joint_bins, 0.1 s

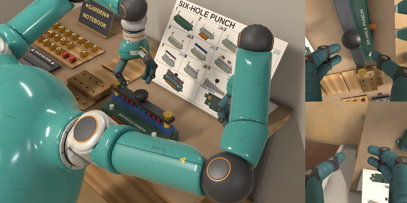R joints 150 112 -91 111 -66 112 109, 381 -413 213, 0 0 -100, -25 97 0, 40, tips 0 -29 146, 12 28 146, -12 28 146. L joints 137 36 -67 103 -68 97 -96, 368 -58 165, 1 0 -100, -96 29 0, 53, tips 0 36 146, 12 -35 146, -12 -34 147. Torso joints 348. Base. Camera -308 -796 909, 55 54 -64, 71 -71 1

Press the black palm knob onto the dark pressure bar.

128 128 128 128 128 128 128 82 128 128 128 128 128 128 128 128 128 132 135 127 132 133 127 162 109 128 128 128 128 128 128 128 128 128 128 128 128 128
